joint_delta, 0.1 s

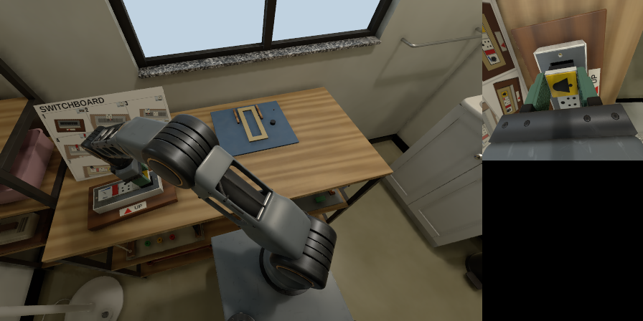R joints -48 48 74 -7 65 134, 438 387 112, 1 -16 -99, -99 -12 1, 44. Torso joints 496. Base. Camera 9 148 713, 55 -15 -82, -26 -97 0

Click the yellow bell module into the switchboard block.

R500503504500493501492 B500500500
